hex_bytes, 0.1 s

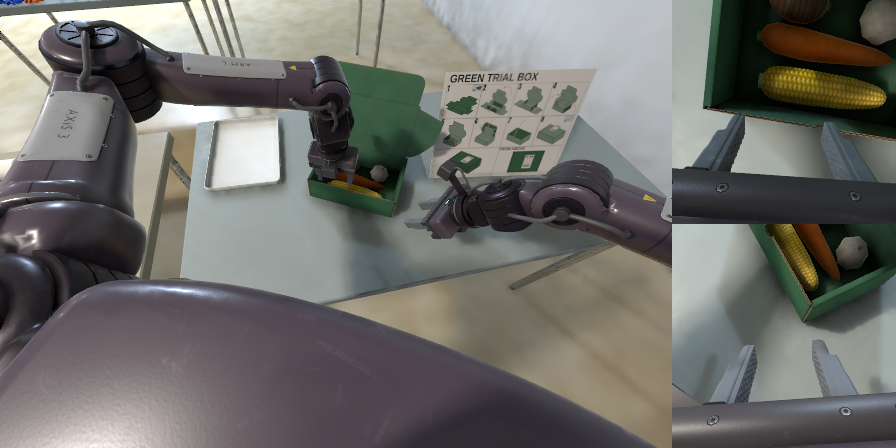R 191 490 311, -37 82 44, 66 -10 75, 50. L -1 520 448, 5 98 21, 97 0 -22, 70. Base. Camera 1440, 0 86 50, 100 0 0

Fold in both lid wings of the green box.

7FC81280C8088018068B381080680E8067F88015D38057FD7FF
